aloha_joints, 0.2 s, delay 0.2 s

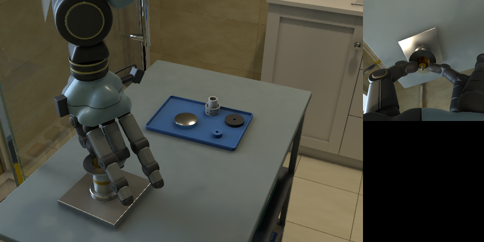R joints 4 53 38 90 -40 51 -113, 751 265 945, 0 -1 -100, -95 31 0, 22, tips 0 -24 158, 30 124 157, 0 22 160, -30 125 157. Torso joints 577. Camera 290 726 1462, 44 -70 -57, -85 -53 0
[0.063, 0.930, 0.661, 1.570, -0.690, 0.893, -1.975, 0.15, 0.000, -0.024, 0.158, 0.030, 0.124, 0.157, 0.000, 0.022, 0.160, -0.030, 0.125, 0.157, 0.577]

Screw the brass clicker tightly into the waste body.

[0.143, 0.985, 0.796, 1.574, -0.827, 0.949, -2.587, 0.15, 0.000, -0.024, 0.158, 0.030, 0.124, 0.158, 0.000, 0.023, 0.159, -0.030, 0.125, 0.157, 0.577]
